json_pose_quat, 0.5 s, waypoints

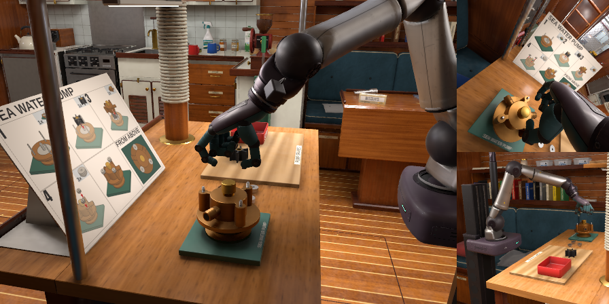R 517 332 147, 0 0 -100, 100 6 0, 27, tips 16 18 106, 16 77 107, 6 43 74, -10 40 66, -21 39 59. Base. Camera 342 964 432, 25 -90 -36, -96 -27 1
{"arm": {"position": [0.517, 0.332, 0.147], "rotation": [0.001, -0.684, -0.729, 0.001], "gripper": 0.027, "thumb": [0.016, 0.018, 0.106], "index": [0.016, 0.077, 0.107], "middle": [0.006, 0.043, 0.074], "ring": [-0.010, 0.040, 0.066], "little": [-0.021, 0.039, 0.059]}, "base": [0.000, 0.000, 0.000]}

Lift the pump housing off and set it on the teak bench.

{"arm": {"position": [0.517, 0.333, 0.101], "thumb": [0.016, 0.017, 0.107], "middle": [0.007, 0.043, 0.074], "little": [-0.021, 0.039, 0.060]}}
